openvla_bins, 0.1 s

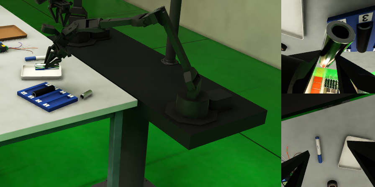R -368 -323 2127, -4 90 43, 58 37 -72, 66. L -383 -120 1902, -66 73 14, 29 43 -86, 27. Camera 837, 7 -90 -43

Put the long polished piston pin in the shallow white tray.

128 128 128 128 128 128 255 124 124 139 127 140 134 66
